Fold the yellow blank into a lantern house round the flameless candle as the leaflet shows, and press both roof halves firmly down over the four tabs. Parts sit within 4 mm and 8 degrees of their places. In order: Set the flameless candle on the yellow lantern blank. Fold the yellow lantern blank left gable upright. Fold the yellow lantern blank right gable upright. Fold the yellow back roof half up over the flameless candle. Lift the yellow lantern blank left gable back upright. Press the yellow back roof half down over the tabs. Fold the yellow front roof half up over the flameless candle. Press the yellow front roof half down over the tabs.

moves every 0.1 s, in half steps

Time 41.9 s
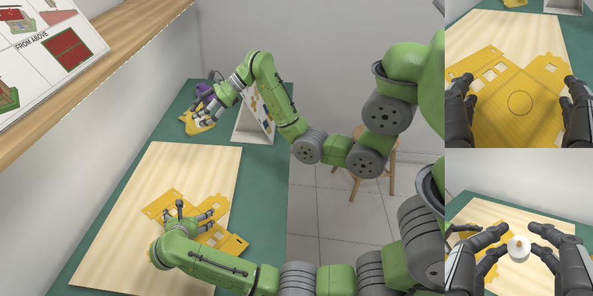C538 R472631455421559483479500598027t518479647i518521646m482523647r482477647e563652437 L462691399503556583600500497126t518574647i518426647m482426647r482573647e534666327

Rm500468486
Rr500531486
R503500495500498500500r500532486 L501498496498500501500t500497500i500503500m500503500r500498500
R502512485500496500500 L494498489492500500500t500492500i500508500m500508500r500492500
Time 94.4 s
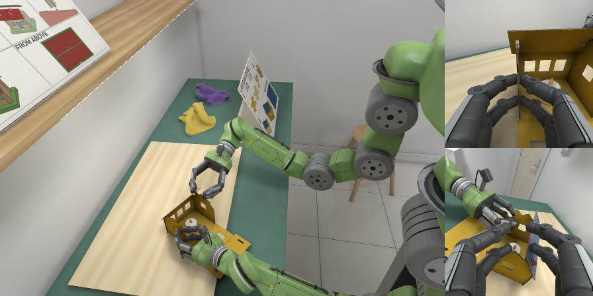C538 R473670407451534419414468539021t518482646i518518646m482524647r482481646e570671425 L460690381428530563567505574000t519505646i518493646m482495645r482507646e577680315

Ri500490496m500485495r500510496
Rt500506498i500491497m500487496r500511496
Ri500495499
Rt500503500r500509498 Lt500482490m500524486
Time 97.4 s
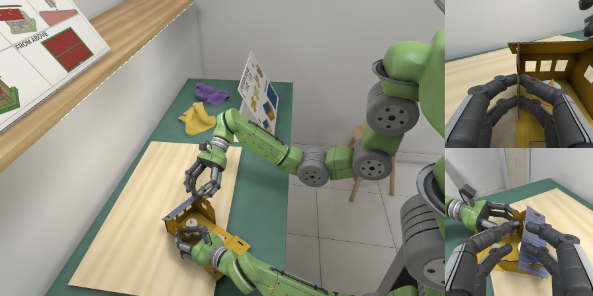C538 R470668404456550425416506554020t518482647i518518647m482517646r482482646e564665425 L460690381428530563567505574000t519505646i518493646m482494645r482506646e577680315

R505490496503500503500t500494500i500506500m500506500r500495500
R511472494508498506500t500489500i500511500m500512500r500489500
R520472490516496510500t500487500i500513500m500514500r500487500
R528490483521496514500i500510500m500510500
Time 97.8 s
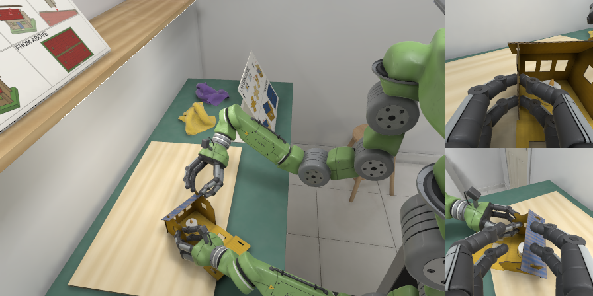C538 R472664403455553428415499553039t518472647i518527647m482527647r482473647e565665424 L460690381428530563567505574000t519505646i518493646m482494645r482506646e577680315

R533506479526496517500
R535508478529496518500
R536508480529494520500
R536510480527494521500
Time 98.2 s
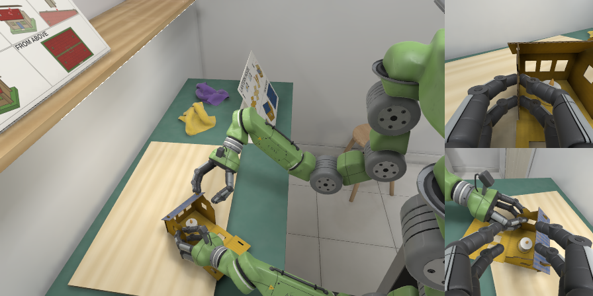C538 R480666399449560438415476547048t518468647i518532647m482532647r482468646e574669419 L460690381428530563567505574000t519505646i518493646m482494645r482506646e577680315

R535510478527494519500
R535510478529494518500
R536510480529496518500
R535510478529496518500
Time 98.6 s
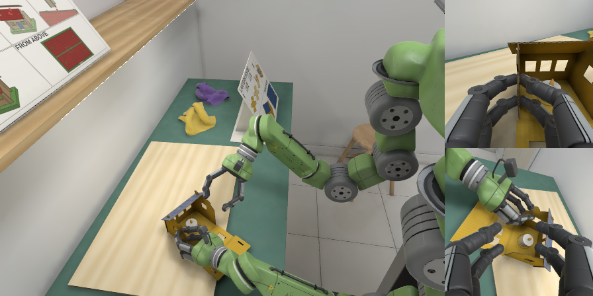C538 R487668395442564450419455537048t518468647i518532647m482532647r482468646e584674414 L460690381428530563567505574000t519505646i518493646m482494645r482506646e577680315

R537512478529494518500
R537512478527494519500
R539516477527496519500 L501498502497500499500
R543522476529496518500 L499494503497500497500
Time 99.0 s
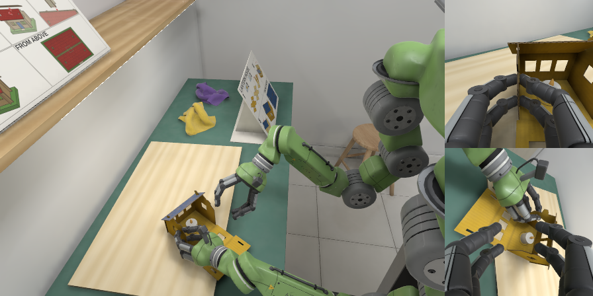C538 R495671391434565462425437522048t518468647i518532647m482532647r482468646e597677411 L460690381428530563567506574000t519505646i518493646m482494645r482506646e577680315

R546530473529494518500 L497490503494500494500
R551540469527494519500 L495488506491500490500
R553550469524496517500 L495486506490500488500
R547560470522498516500 L495486506490500488500
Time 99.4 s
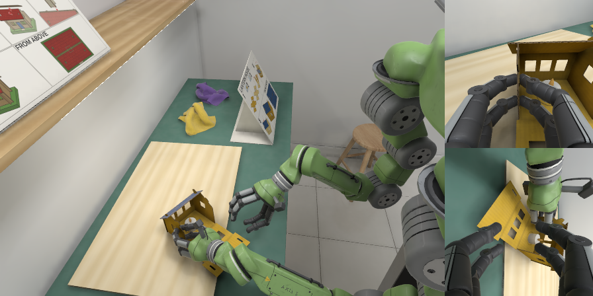C538 R505680385427562472434425505048t518468647i518532647m482532647r482468646e616680414 L459688382431538561568505574000t519505646i518493646m482494645r482506646e573678316

R531562480516498512500 L497490503491500492500
R513556489e528494516 Le491504505
R501540496
R499520498
